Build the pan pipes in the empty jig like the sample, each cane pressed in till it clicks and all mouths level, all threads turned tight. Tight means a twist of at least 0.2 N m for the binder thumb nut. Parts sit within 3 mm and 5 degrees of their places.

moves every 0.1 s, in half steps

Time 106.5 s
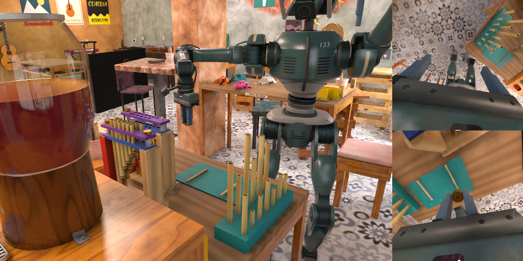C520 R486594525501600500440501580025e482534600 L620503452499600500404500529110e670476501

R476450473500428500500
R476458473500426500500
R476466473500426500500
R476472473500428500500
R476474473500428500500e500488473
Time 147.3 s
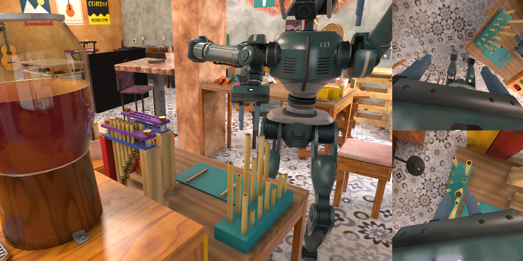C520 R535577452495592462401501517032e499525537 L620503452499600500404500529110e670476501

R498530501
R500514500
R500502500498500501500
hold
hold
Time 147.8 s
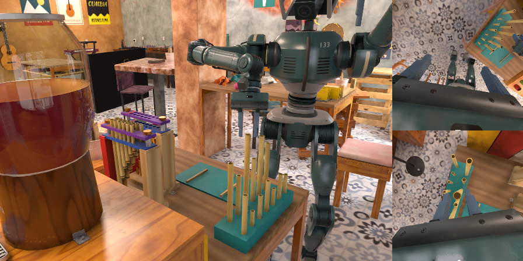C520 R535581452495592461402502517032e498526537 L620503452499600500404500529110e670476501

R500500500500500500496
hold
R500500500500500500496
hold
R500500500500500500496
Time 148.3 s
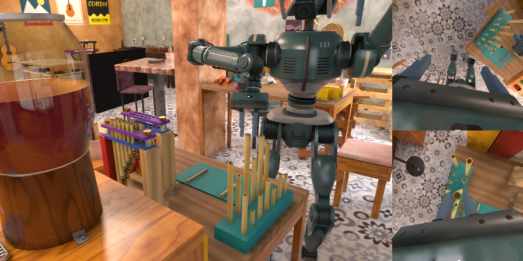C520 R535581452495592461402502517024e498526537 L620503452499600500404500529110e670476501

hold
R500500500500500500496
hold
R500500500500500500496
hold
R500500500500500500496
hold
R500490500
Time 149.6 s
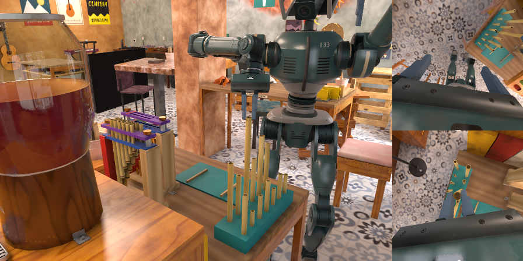C520 R535567452495592461401502517016e499519538 L620503452499600500404500529110e670476501

R500386500
R500386500
R500388500
R497386500
R490388500500502500500
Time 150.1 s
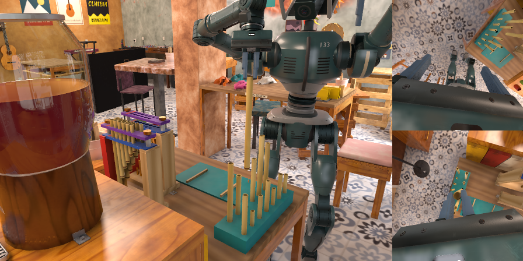C520 R535534452495592461401502516016e505507537 L620503452500600500404500529110e670476501

R479388498500506500500
R463396500500508500500
R446404499500510500500
R425418502500514500500
R410434505498518501500
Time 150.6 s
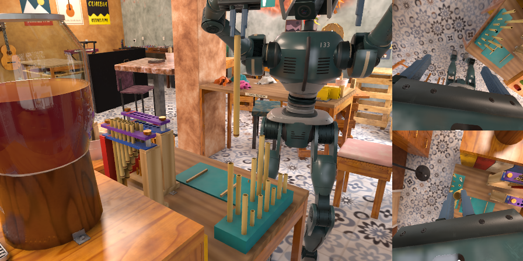C520 R523508452493592462403502524016e513496536 L620503452500600500404500529110e670476501

R396452513498522501500
R391468519500524500500
R388484526501524502500
R388494533500524503500
R391500541498524501500
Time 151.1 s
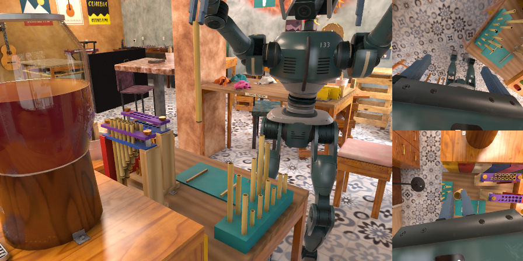C520 R495501457484592464410501543016e514493538 L620503452499600500404500529110e670476501

R394500548500524500500
R396502554500524500500
R403502560500524500500
R407502569501524502500
R411502575501524502500
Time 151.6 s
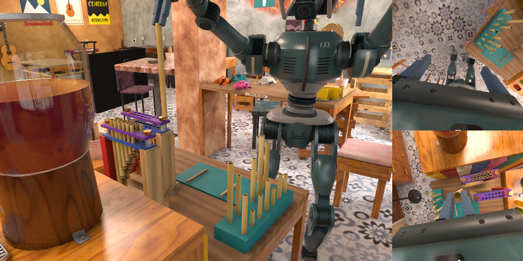C520 R468501472477592469422502562016e507493545 L620503452499600500404500529110e670476501

R416502579500524500500
R423504585500524500500
R429502590500524500500
R435502595500524500500
R442502598500524500500
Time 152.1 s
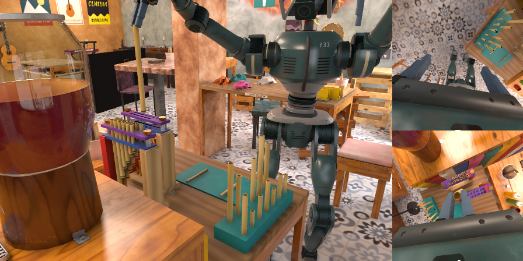C520 R448501495470592474437502578016e496496560 L620503452499600500404500529110e670476501

R447504604500524500500
R454502604502522499500e477512571
R461502604502522499500
R472502589500518500500
R482502564500512500500
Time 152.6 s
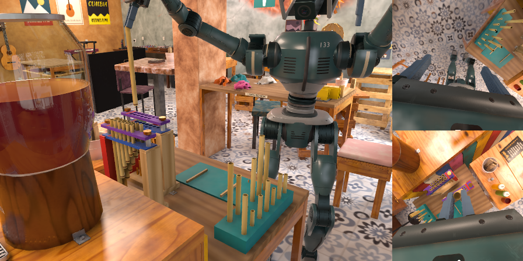C520 R436502522466592480454502589016e489500578 L620503452499600500404500529110e670476501

R490500537503508500500
hold
R501500502
hold
hold
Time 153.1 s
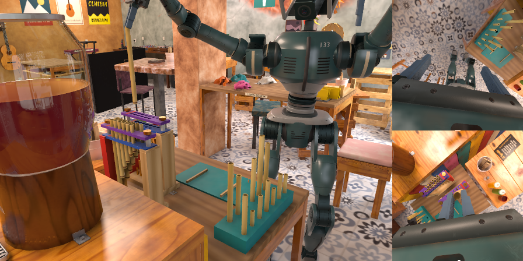C520 R435502527465592483457500590016e489501580 L620503452499600500404500529110e670476501

R502514499497498500500
R503530498
R502548499
R500556500
R500558500
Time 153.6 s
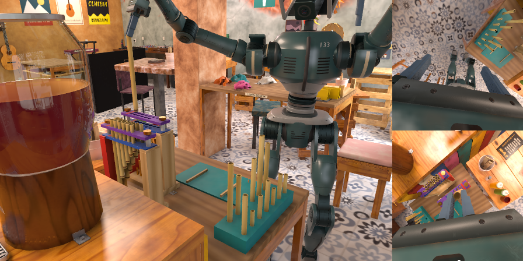C520 R435511527465592482457501590016e486508585 L620503452499600500404500529110e670476501

R499558498
R500566500
R500574500
R500590500
R500602500
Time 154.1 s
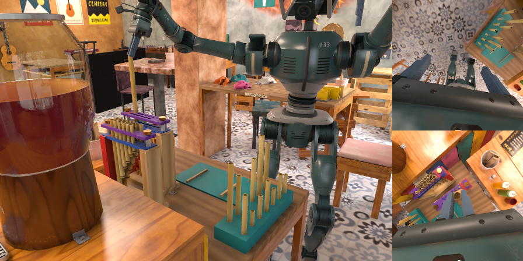C520 R435530527465592482457501590016e483520593 L620503452499600500404500529110e670476501

R500610500500500500500
R500612500
R500612500
R500608500
R500606500
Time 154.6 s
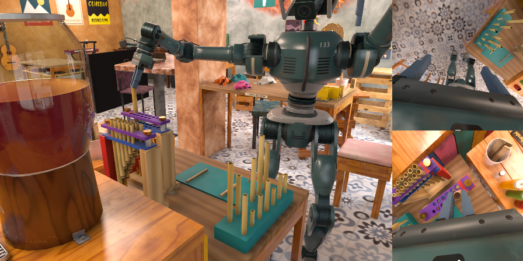C520 R435559527465592482457501590016e483532602 L620503452499600500404500529110e670476501

R501600502
R501576502
R500550500
R500524500
hold
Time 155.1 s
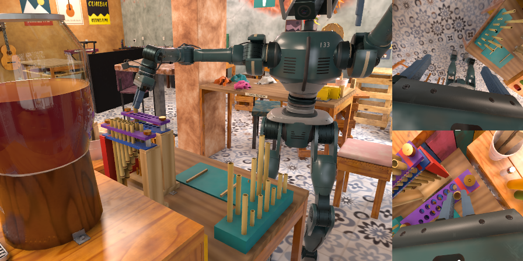C520 R435576527465592482457502590016e483535605 L620503452499600500404500529110e670476501

hold
hold
hold
R500500500500500500512
hold
hold
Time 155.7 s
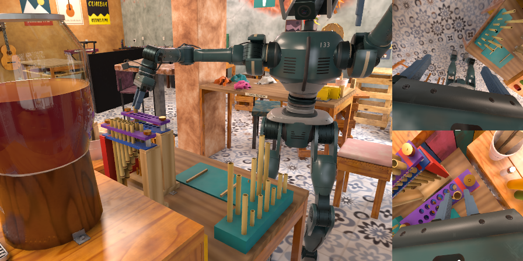C520 R435576527465592482457502590028e484535605 L620503452499600500404500529110e670476501

hold
R502498499
R502486499
R505472494500498500500
R524472478500492500500
R547478456500484500500
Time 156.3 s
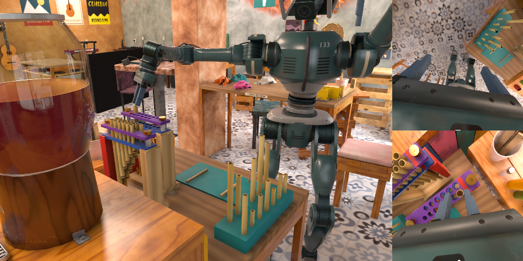C520 R437572525465592481455502589028e483534604 L620503452500600500404500529110e670476501

R569492441500480500500
R582504432500476500500
R589508432500474500500
R592508432500474500500
R593508434502474499500
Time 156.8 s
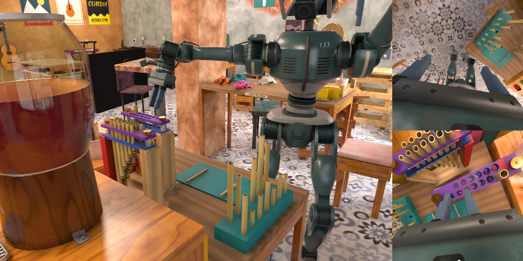C520 R458572508470592474437501578028e482531596 L620503452500600500404500529110e670476501

R594508438500474497500e497478455
R596508441499474498500
R595506444500476500500
R598508445500474500500
R599508446499474498500
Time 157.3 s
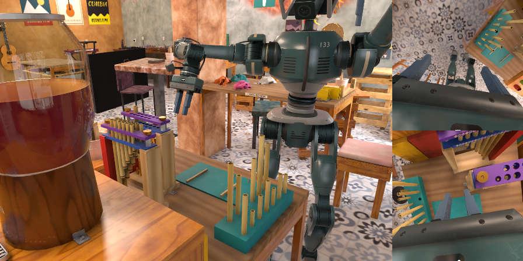C520 R484574492477592468421501561028e481526583 L620503452500600500404500529110e670476501

R600508451499474498500e508478443
R600508454500474500500
R602506457500474500500
R603508458502474499500
R607508461502474499500
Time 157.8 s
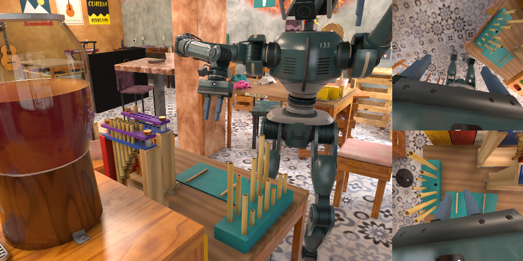C520 R511577481485592464408501540028e485521567 L620503452500600500404500529110e670477501

R607510463500474500500e524486431
R608508465499472498500e528486433
R606510469499472498500e533488432
R605512472500474500500
R597514478500476500500
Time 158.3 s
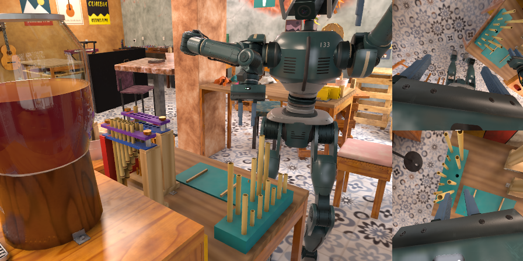C520 R537579473494592462402501519028e493518548 L620503452500600500404500529110e670476501

R568520486500482500500
R536524492499490498500
R513518498
hold
hold
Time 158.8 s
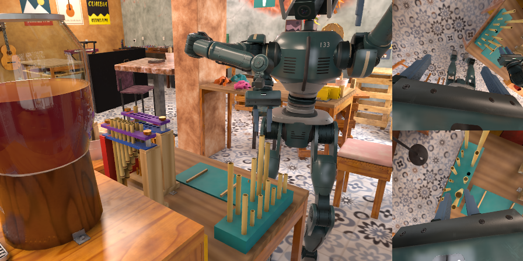C520 R550584470499592462400502508028e496520541 L620503452499600500404500529110e670476501

hold
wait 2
R499510498
R499520498
R500524500
R500522500
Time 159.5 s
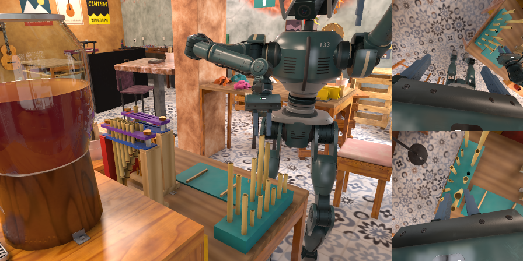C520 R550587470499592462400502508028e496521541 L620503452499600500404500529110e670476501

R500514500
hold
hold
hold
R500500500501500502496
hold
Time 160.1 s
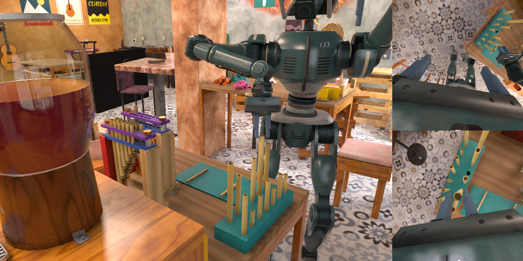C520 R550589470498592462400501508024e497522541 L620503452499600500404500529110e670476501

R500500500500500500496
hold
R500500500500500500496
hold
R500500500500500500496
hold
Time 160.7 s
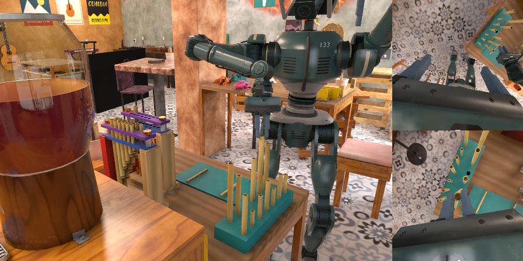C520 R550589470498592462400501508016e497522541 L620503452499600500404500529110e670476501

R500500500500500500496
hold
R500492500
R500476500
R500450500e500470510
R498420501
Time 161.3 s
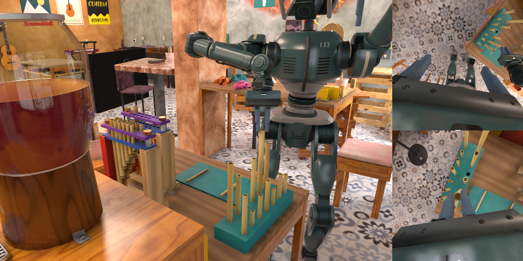C520 R549581470498592462400501508016e497519541 L620503452500600500404500529110e670476501

R496400501500502500500
R489392498
R480392497500504500500
R470396496500508500500
R458400496500512500500
